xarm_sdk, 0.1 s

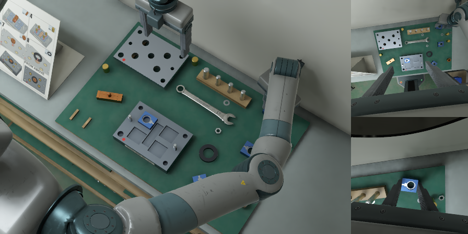R 737 -324 33, 0 0 -100, -29 -96 0, 45. L 572 -61 433, 1 0 -100, 1 -100 0, 98. Base. Camera -10 -527 1658, 32 25 -92, 57 -82 -3
right.set_servo_cartesian([737.1, -323.8, 32.7, -179.9, -0.1, -16.6])
right.set_gripper_position(300)
left.set_servo_cartesian([571.9, -60.6, 432.9, -179.8, -0.4, 0.6])
left.set_gripper_position(651)
base.move(0.0, 0.0, 0.0)

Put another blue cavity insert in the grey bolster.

right.set_servo_cartesian([724.8, -312.0, 55.0, -179.9, 0.0, -16.1])
right.set_gripper_position(234)
left.set_servo_cartesian([559.8, -29.0, 373.8, -179.7, -0.4, 3.6])
base.move(0.1, -0.1, 0.0)
